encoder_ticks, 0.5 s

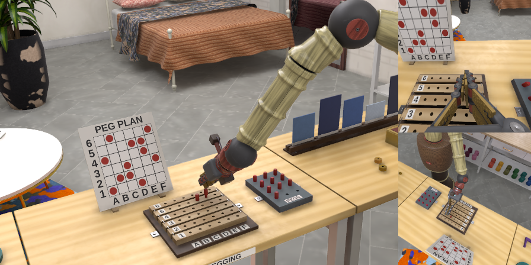R joints -46 40 27 80 -92 37 -46, 672 436 89, 74 -8 -66, -11 -99 0, 0. Torso joints 289. Camera -404 1189 851, 75 -52 -41, -59 -81 -5
1519,2503,2354,2960,999,2465,1524,0,289

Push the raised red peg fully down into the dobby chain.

1521,2524,2367,2942,975,2465,1551,0,289
